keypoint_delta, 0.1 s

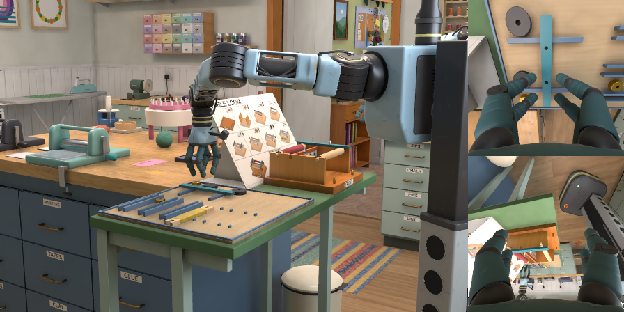R 493 246 2010, -34 88 -34, 71 0 -71, 112, tips 19 -66 131, 19 66 131, -19 66 131, -19 -66 131. L -92 360 1685, 1 100 0, -56 1 -83, 28, tips 18 22 131, 19 -22 131, -19 -22 131, -19 22 131. Base. Camera 435, 0 18 98, 100 0 0

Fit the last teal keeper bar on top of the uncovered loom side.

R500500500500500500501500500t500500500i500500500r500500500 L500514499497500497500500505t500500500i500500500m500500500r500500500 B500500500
